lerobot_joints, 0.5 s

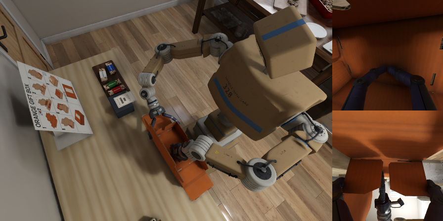R joints 68 39 -73 82 -52 27 -48, 437 -92 907, -2 85 -53, -100 -2 0, 126, tips 0 -92 134, 0 87 139. L joints 94 6 -101 76 -63 5 71, 457 29 878, 11 -28 -95, 1 96 -28, 1, tips 0 8 144, 0 -10 147. Torso joints 479. Base. Camera 649 171 1781, -28 -38 -88, -86 51 6
{"right_j1.pos": 67.6, "right_j2.pos": 38.6, "right_j3.pos": -73.3, "right_j4.pos": 82.1, "right_j5.pos": -51.6, "right_j6.pos": 27.0, "right_j7.pos": -47.8, "right_grip.pos": 100, "right_thumb_x.pos": 0.0, "right_thumb_y.pos": -91.6, "right_thumb_z.pos": 133.6, "right_index_x.pos": 0.0, "right_index_y.pos": 86.8, "right_index_z.pos": 138.6, "left_j1.pos": 94.4, "left_j2.pos": 6.4, "left_j3.pos": -100.9, "left_j4.pos": 75.6, "left_j5.pos": -63.0, "left_j6.pos": 4.7, "left_j7.pos": 71.5, "left_grip.pos": 1, "left_thumb_x.pos": 0.0, "left_thumb_y.pos": 7.6, "left_thumb_z.pos": 143.7, "left_index_x.pos": 0.0, "left_index_y.pos": -10.1, "left_index_z.pos": 147.0, "t1.pos": 478.6, "forward.pos": 0.0, "left.pos": 0.0, "turn_left.pos": 0.0}

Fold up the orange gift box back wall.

{"right_j1.pos": 68.8, "right_j2.pos": 38.0, "right_j3.pos": -73.9, "right_j4.pos": 80.3, "right_j5.pos": -52.3, "right_j6.pos": 28.4, "right_j7.pos": -48.7, "right_grip.pos": 100, "right_thumb_x.pos": 0.0, "right_thumb_y.pos": -77.1, "right_thumb_z.pos": 142.6, "right_index_x.pos": 0.0, "right_index_y.pos": 71.6, "right_index_z.pos": 145.0, "left_j1.pos": 92.9, "left_j2.pos": 6.1, "left_j3.pos": -101.8, "left_j4.pos": 74.8, "left_j5.pos": -62.0, "left_j6.pos": 4.0, "left_j7.pos": 70.9, "left_grip.pos": 23, "left_thumb_x.pos": 0.0, "left_thumb_y.pos": 36.3, "left_thumb_z.pos": 152.0, "left_index_x.pos": 0.0, "left_index_y.pos": -10.0, "left_index_z.pos": 147.1, "t1.pos": 477.9, "forward.pos": 0.1, "left.pos": 0.0, "turn_left.pos": 0.0}
